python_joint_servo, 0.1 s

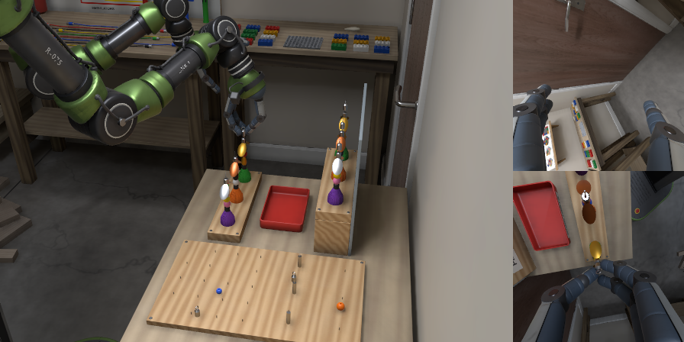R joints -28 24 82 -33 -90 -118, 593 -5 154, -5 4 -100, -78 62 7, 0, tips 0 -8 146, 12 11 147, -12 5 145. L joints 0 9 109 0 -102 0, 642 222 226, 83 0 -56, -56 0 -83, 126, tips 0 75 145, 12 -74 147, -12 -74 147. Torso joints 778. Base. Camera 126 -1176 826, 33 78 -53, 92 -40 -1
right.servo_j([-0.491, 0.425, 1.435, -0.572, -1.573, -2.068])
right.gripper.move(0.000)
right.move_thumb(0.000, -0.008, 0.146)
right.move_index(0.012, 0.011, 0.147)
right.move_middle(-0.012, 0.005, 0.145)
left.servo_j([0.001, 0.152, 1.911, 0.001, -1.785, -0.003])
left.gripper.move(0.126)
left.move_thumb(0.000, 0.075, 0.145)
left.move_index(0.012, -0.074, 0.147)
left.move_middle(-0.012, -0.074, 0.147)
torso.move(0.778)
base.move(0.000, 0.000, 0.000)

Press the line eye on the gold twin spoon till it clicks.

right.servo_j([-0.492, 0.426, 1.452, -0.573, -1.589, -2.078])
right.move_thumb(0.000, -0.003, 0.143)
right.move_index(0.012, 0.005, 0.145)
left.servo_j([0.001, 0.149, 1.915, 0.001, -1.786, -0.002])
